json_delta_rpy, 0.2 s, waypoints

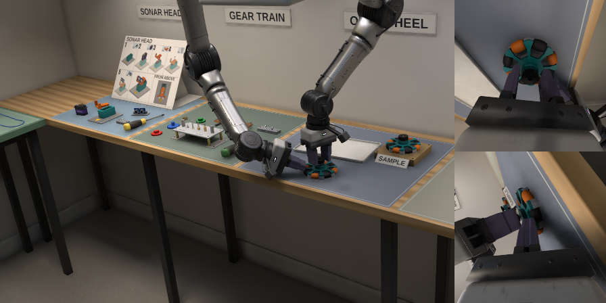R -42 70 851, -51 74 -43, 24 -35 -90, 0. L -74 115 869, 0 0 -100, 92 -40 0, 37. Base. Camera 1293 938 1600, -69 -60 -39, -61 78 -11

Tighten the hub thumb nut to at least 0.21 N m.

{"right": {"position": {"x": 0.3, "y": -0.9, "z": -3.8}, "rotation": {"roll": -0.5, "pitch": -0.4, "yaw": -0.1}}, "left": {"position": {"x": 0.2, "y": -1.0, "z": 0.3}, "rotation": {"roll": 0.1, "pitch": -0.2, "yaw": -0.2}, "grip": 0.23}}
